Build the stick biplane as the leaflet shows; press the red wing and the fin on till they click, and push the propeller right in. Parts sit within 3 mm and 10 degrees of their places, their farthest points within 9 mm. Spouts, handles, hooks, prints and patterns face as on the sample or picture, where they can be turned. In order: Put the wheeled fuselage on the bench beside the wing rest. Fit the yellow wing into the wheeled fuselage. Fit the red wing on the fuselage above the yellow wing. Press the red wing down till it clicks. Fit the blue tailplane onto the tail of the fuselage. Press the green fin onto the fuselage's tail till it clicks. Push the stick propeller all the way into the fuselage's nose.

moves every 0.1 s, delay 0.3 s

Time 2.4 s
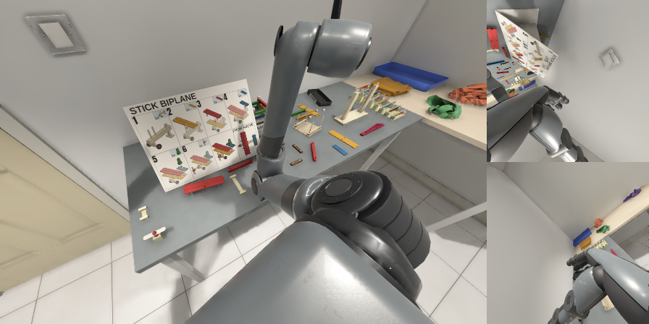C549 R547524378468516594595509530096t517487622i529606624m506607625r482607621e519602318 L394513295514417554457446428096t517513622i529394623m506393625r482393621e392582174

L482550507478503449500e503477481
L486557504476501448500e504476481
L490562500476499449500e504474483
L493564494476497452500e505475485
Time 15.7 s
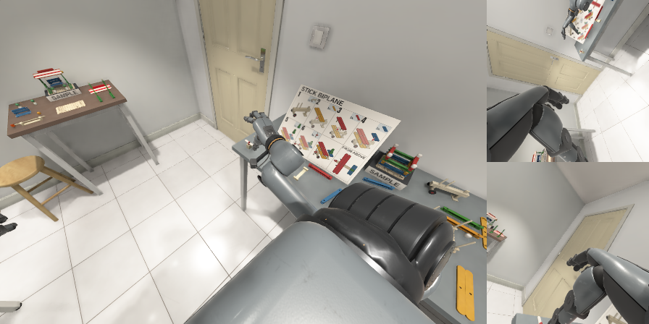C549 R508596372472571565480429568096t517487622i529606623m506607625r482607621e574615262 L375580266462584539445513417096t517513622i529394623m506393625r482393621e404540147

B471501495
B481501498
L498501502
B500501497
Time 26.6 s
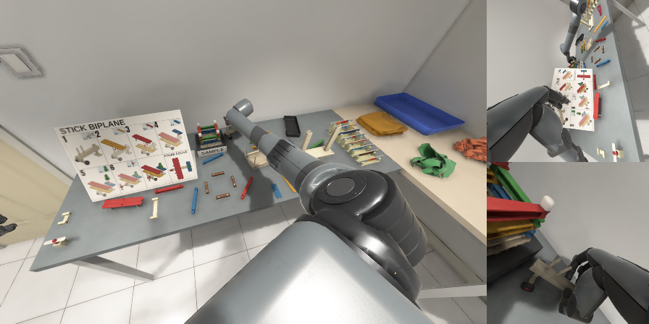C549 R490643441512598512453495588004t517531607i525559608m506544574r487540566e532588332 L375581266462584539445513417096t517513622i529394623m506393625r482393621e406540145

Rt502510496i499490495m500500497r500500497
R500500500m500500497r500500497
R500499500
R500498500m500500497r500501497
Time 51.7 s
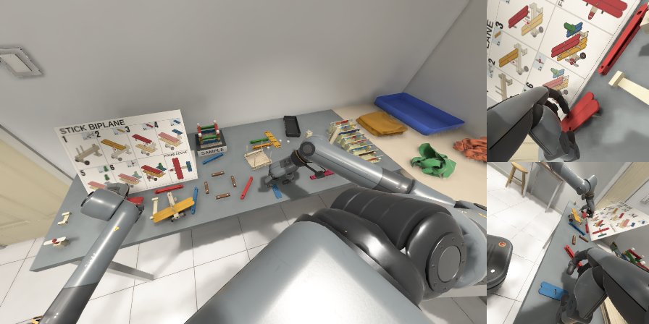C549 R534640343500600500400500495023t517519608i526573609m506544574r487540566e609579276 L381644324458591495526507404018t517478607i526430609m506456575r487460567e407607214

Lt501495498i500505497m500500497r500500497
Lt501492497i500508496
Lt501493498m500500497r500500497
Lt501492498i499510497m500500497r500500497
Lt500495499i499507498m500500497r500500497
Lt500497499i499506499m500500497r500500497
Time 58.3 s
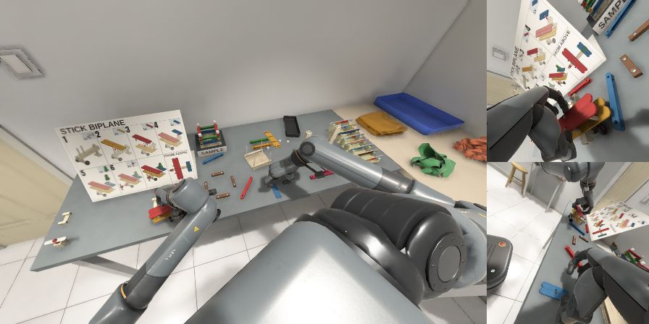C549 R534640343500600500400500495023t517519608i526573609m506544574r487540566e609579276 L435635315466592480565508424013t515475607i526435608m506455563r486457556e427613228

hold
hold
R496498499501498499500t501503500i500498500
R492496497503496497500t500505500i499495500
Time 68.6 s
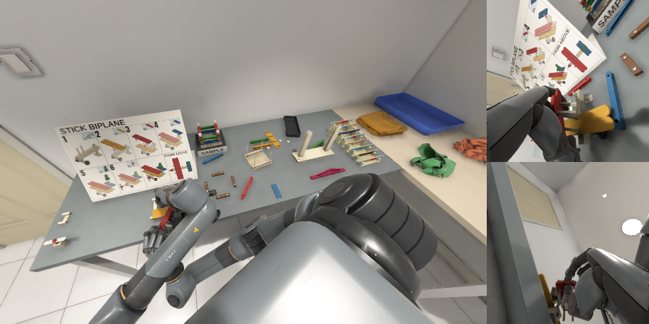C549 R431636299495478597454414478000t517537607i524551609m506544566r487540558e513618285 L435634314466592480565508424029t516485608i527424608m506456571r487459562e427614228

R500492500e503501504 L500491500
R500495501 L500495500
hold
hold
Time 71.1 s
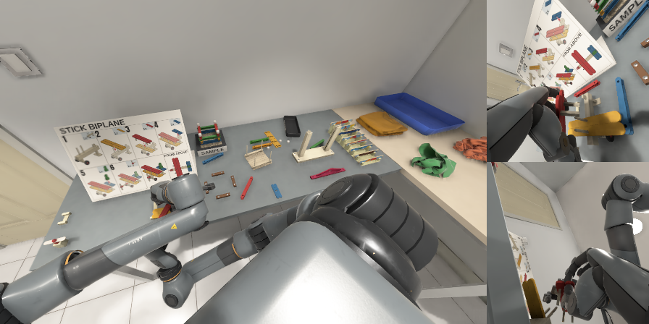C549 R431630299495478597454414478000t517537607i524551609m506545564r487542557e517618287 L435628314469593482570510429029t517485608i527423609m506456574r487460566e402585241

L503499494501495484500
L501498495498498483500
L500498496497501482500
L499497497496502482500
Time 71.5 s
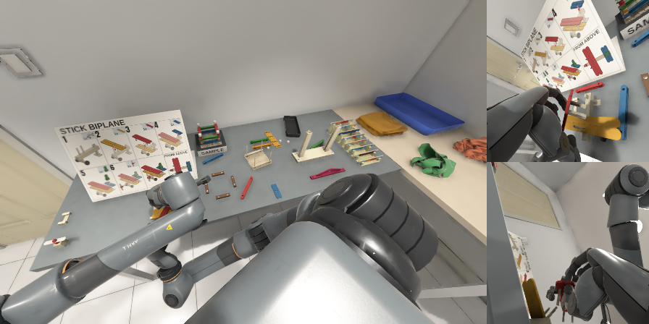C549 R431630299495478597454414478000t517537607i524551609m506545564r487542557e517618287 L437627312486598487581504442029t517485608i527423609m506456574r487460566e402590237

Rt503512494i499486490r500501500 L497496498496502482500
L496495498498501483500
L494494498499501484500
L495495499499500488500
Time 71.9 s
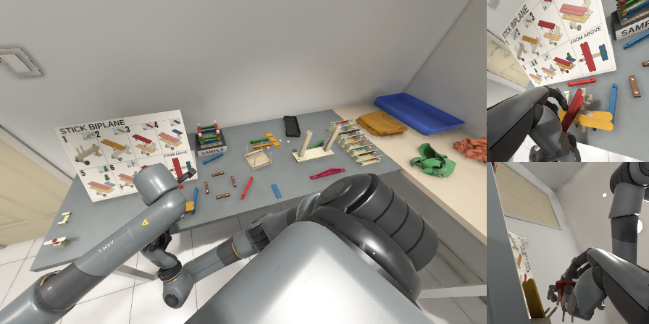C549 R431630299495478597454414478000t517537607i524551609m506545564r487542557e517618287 L438626310512598483580480443029t517485608i527423609m506456574r487460566e401593230

L496496500500499492500e497500494
L498498500500499496500
hold
hold
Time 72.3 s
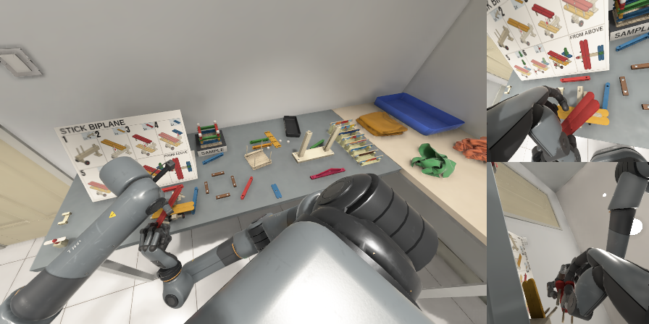C549 R431630299495478597454414478000t517537607i524551609m506545564r486543557e517618287 L437624309534592480572461443029t517485608i527423609m506456574r487460566e400595225

L501501500t501497500i500503500
L501502500t501498500i500502499
L502503500t501493499i500507498m500500498r500500498
L503503501501500501500t500499500i500501500m500500501r500500501
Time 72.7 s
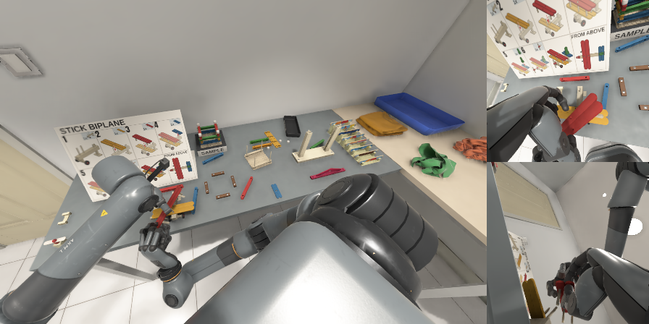C549 R431630299495478597454414478000t517537607i524551609m506545564r486543557e517618287 L437623309538591480571458443029t517485608i527423609m506456574r487460566e399595224

L502503501t500495499i500505499m500500499r500500499
L501502500t499501500i500499501m500500501r500500501
L501502500
Lm500500501
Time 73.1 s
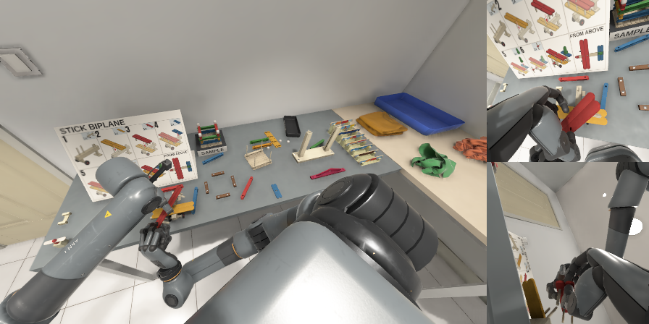C549 R431630299495478597454414478000t517537607i524551609m506545564r486543557e517618287 L438624309537591481571459443022t518480607i526427608m506456574r487460566e400595224

hold
Li500499500
Lt501498500i500503500
Lt500496500i499505500
Lt500496500
Lt500496500i500505500
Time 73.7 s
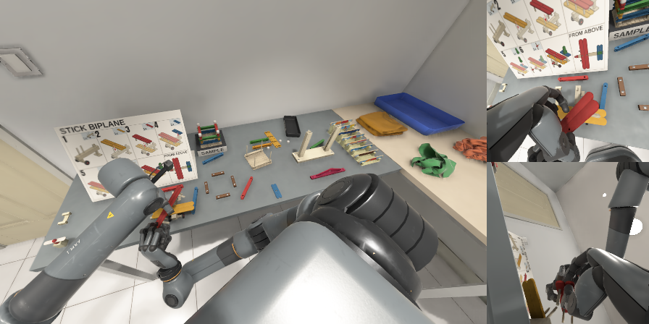C549 R431630299495478597454414478000t517537607i524551609m506545564r486543557e517618287 L438625310537591481571459443023t517481607i526427609m506456575r487460566e400595224

Lt500501500i500501499
Lt501499500i500503499m500500499r500500499
Lt501498499m500500497r500500497
Lt501496499i500503499
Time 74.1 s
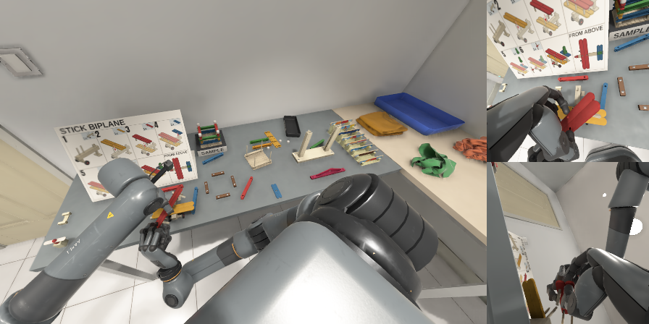C549 R431630299495478597454414478000t517537607i524551609m506545564r486543557e517618287 L438625310537591481571459443017t517478608i526432609m506456575r487460566e400595224

Lt500496499i499505499m500500497r500500497
Lt500495499m500500497r500500497
Li499507498m500500497
Rt502509496i499489492 L500500499t500496498i499505498m500500497r500500497
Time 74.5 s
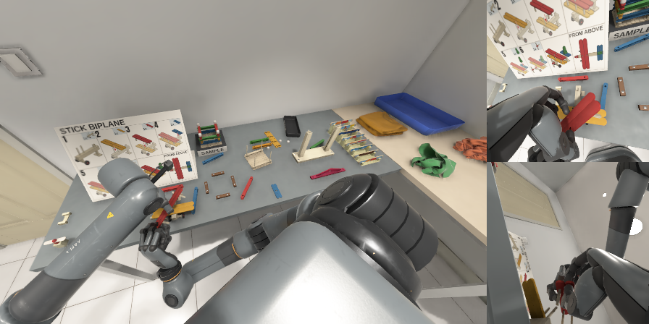C549 R431630299496478597454414478000t517537607i524551609m506545564r486543557e517618287 L438625310537591481571459443017t518477608i526432609m506456572r487459564e400595224

Rt501503499i500496498 Lm500500497r500500497
Rt500499500i500501500 Lm500500497
Rt500499500 Lm500500497r500499498
Rt500498500i500502500 L500500500
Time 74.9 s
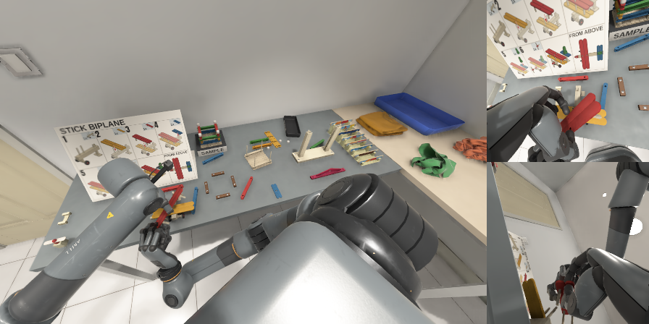C549 R431630299496478597454414478000t517537607i524551609m506545564r486543557e517618287 L438625309537591481571459443017t517477608i526432609m506456568r487459560e400595224

Rt500497500i500502500
Rt500494501i501508500m500500502r500499501
Rt500489501i501514500m500499505r500499505
Rt500490500i501513500m500498507r500497507
Rt500495499m500499507r500498507
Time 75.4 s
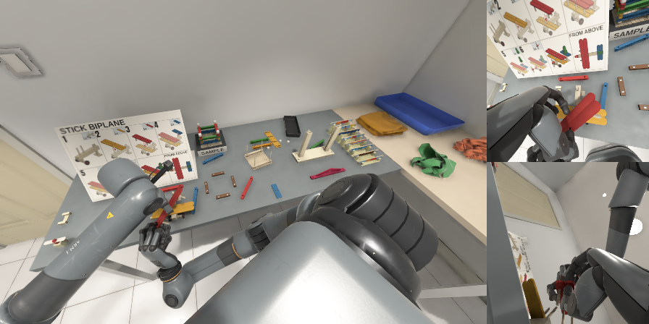C549 R431630299496478597454414478000t517534608i524553609m506545564r486543557e517618287 L438625309537591481571459443017t517477608i526432609m506456565r487458558e400595224

Rm500500506r500499505
Rr500500503
hold
Rm500500501r500500501
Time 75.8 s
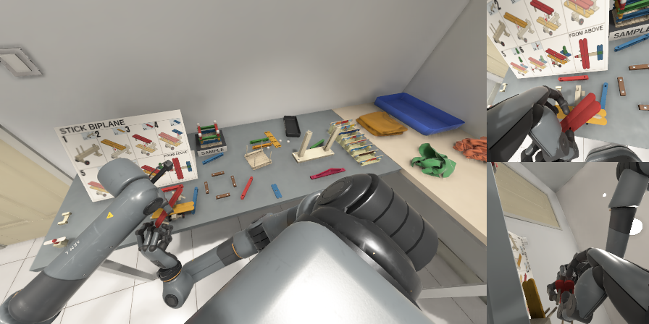C549 R431630299495478597454414478015t517524608i526567609m506543570r487540563e517618287 L438625309537591481571459443017t517477608i526432609m506456565r487458558e400595224

Rm500500501
Re496498503
Re493496506
Re492496507
hold
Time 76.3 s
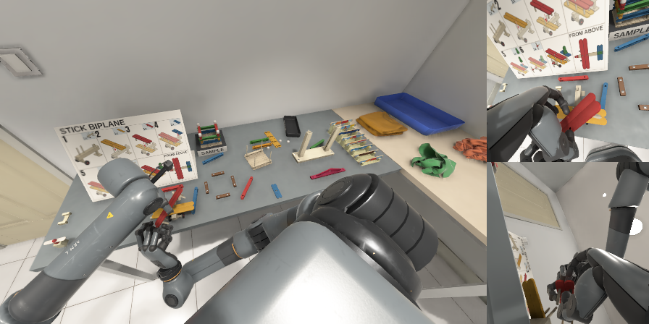C549 R431630299495478597454414478015t517524607i526568609m506544574r487540566e517618287 L438625309537591481571459443017t517477608i526432609m506456565r487458558e400595224

R500500499
R500501496e501503493
R500502493e501504490
R500503488
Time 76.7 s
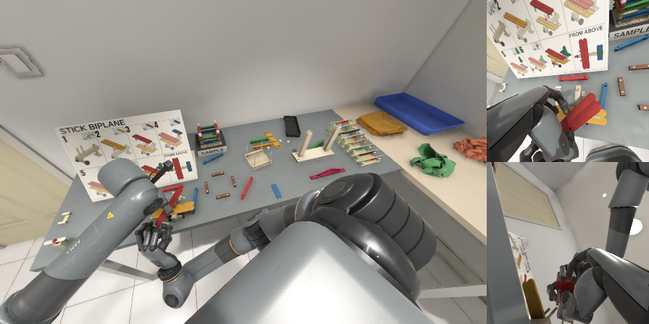C549 R431630299495478597454414478015t517524607i526568609m506544575r487540566e515617290 L438625309537591481571459443017t517477608i526432609m506456565r487458558e400595224

R499503485
R499504484
R499504484
R500504488
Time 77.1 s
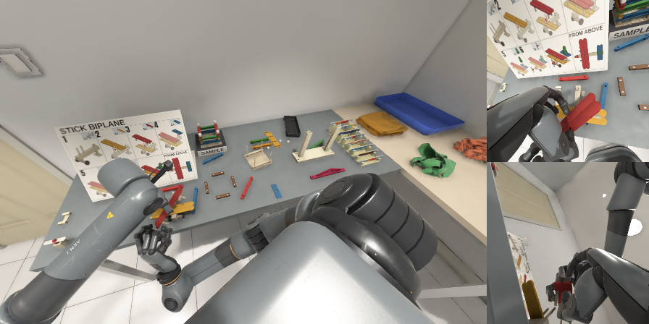C549 R431631296496478597454414478015t517524607i526568609m506544575r487540566e515618286 L438625309537591481571459443017t517477608i526432609m506456565r487458558e400595224

R500502492
R500501496
hold
hold
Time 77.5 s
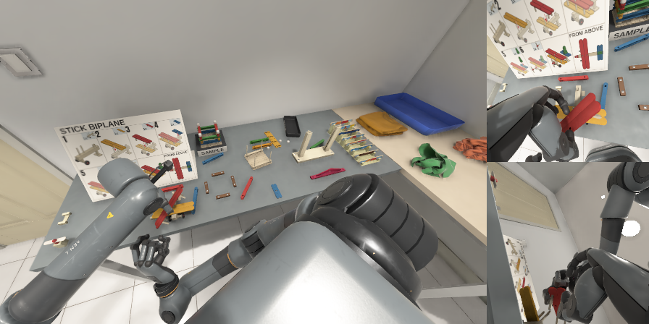C549 R431633290496478597454414478015t517524607i526568609m506544575r487540566e513618282 L438625309537591481571459443017t517477608i526432609m506456565r487458558e400595224

L500499500499501502500
L501498501499502504500
L502496502499504507500
L503494504498505509500e495484516
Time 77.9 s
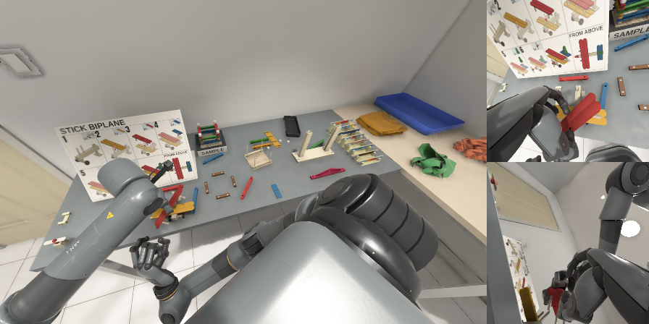C549 R431633289495478597454414478015t517524607i526568609m506544575r487540566e513618281 L438625309536591481571459443017t517477608i526432609m506456565r487458558e400595224

L502494506498507512500e492475521
L501495508498508514500e492471522
L501497509499509514500e494472521
L500498509500510513500e497479517
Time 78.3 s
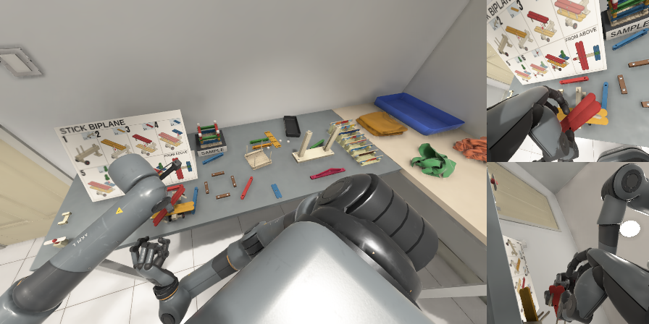C549 R431633289495478597454414478015t517524607i526568609m506544575r487540566e513618281 L438623311524594477572466439017t517477608i526432609m506456565r487458558e399592229

L498501507501511512500e499487511
L498503505502511511500
L499505503503512511500
L499506500504512511500
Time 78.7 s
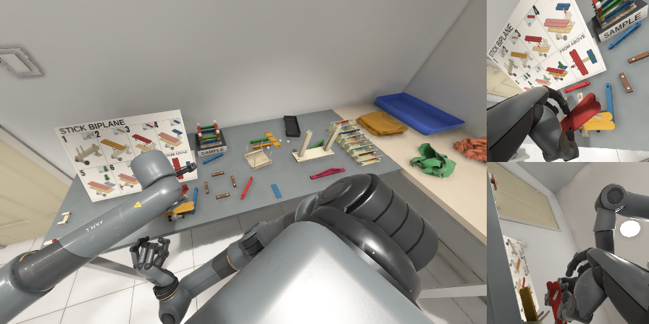C549 R431633289496478597454414478015t517524607i526568609m506544575r487540566e513618281 L437622314501597474568480429017t517477608i526432609m506456565r487458558e396581237

L499506498505512511500
L499507498505512510500
L500506497504511509500
L500505497503509508500
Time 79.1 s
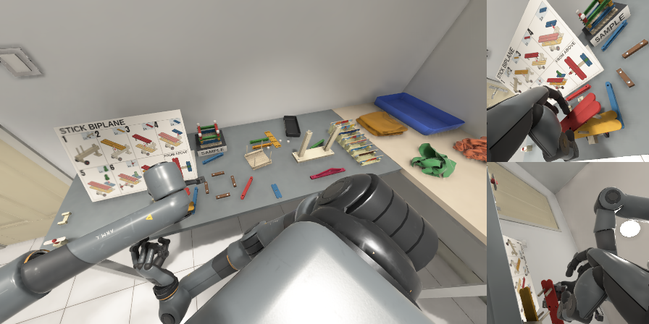C549 R431633289495478597454414478015t517524607i526568609m506544575r487540566e513618281 L436625315480596480557494418017t517477608i526432609m506456565r487458558e396578239

L501503498502506506500
L501502499502504504500
hold
hold
